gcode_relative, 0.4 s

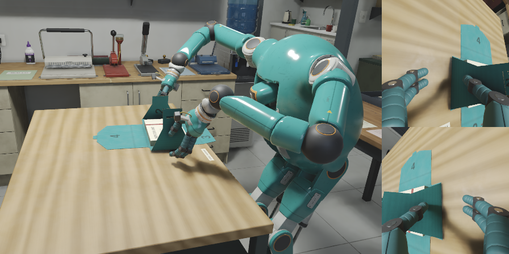R 494 -270 886, 51 40 -76, -5 -87 -49, 66, tips 0 -42 146, 12 41 147, -12 42 146. L 520 117 891, 45 -46 -77, -6 -87 49, 66, tips 0 42 145, 12 -41 147, -12 -41 147. Base. Camera 778 1070 1335, -29 -89 -36, -95 30 4

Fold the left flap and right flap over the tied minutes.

T1 G91 G1 X0.8 Y24.6 Z-0.8 A5.5 B0.1 C0.6 S66.5
T2 G91 G1 X-2.0 Y-31.2 Z-4.1 A-4.2 B0.8 C0.1 S66.5
